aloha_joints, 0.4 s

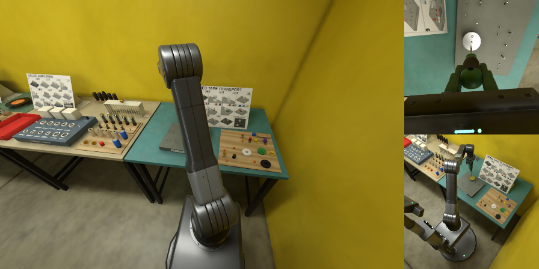R joints -29 42 56 0 82 110, 620 235 1086, 0 0 -100, -99 -16 0, 31. Torso joints 481. Base. Head 8 43. Camera -86 13 1527, 72 10 -69, 14 -99 0
[-0.504, 0.741, 0.975, 0.001, 1.427, 1.912, 0.29, 0.481, 0.000, 0.000, 0.000, 0.141, 0.759]

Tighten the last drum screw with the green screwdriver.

[-0.502, 0.743, 0.974, -0.002, 1.428, 1.053, 0.20, 0.481, 0.000, 0.000, 0.000, 0.140, 0.759]
